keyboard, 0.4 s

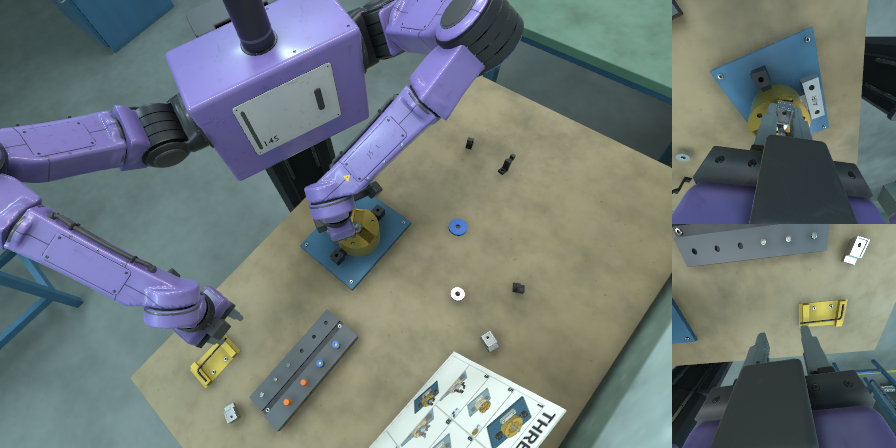R -341 768 145, 0 100 0, -61 0 -80, 47. L -111 805 359, -4 99 14, -29 -15 94, 22. Base. Camera 898, -14 90 42, 99 15 0

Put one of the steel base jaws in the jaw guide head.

L> f2 w4 k6 l2 x9
